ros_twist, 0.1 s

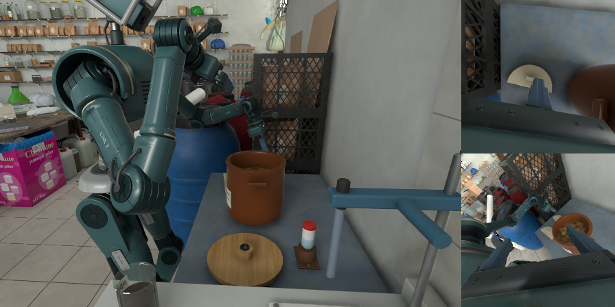R 321 -125 490, 25 85 -46, 84 -43 -33, 110. L 514 232 167, 35 -8 -93, -23 -97 0, 0. Base. Camera 394 -862 542, -3 94 -33, 100 3 -1

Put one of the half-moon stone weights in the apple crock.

right_twist: {linear: {x: 0.000, y: 0.000, z: 0.000}, angular: {x: 0.00, y: 0.00, z: 0.00}}
right_gripper: {position: 0.110}
left_twist: {linear: {x: -0.068, y: 0.043, z: -0.037}, angular: {x: 0.00, y: 0.00, z: 0.00}}
left_gripper: {position: 0.016}
cmd_vel: {linear: {x: 0.000, y: 0.000}, angular: {z: 0.00}}
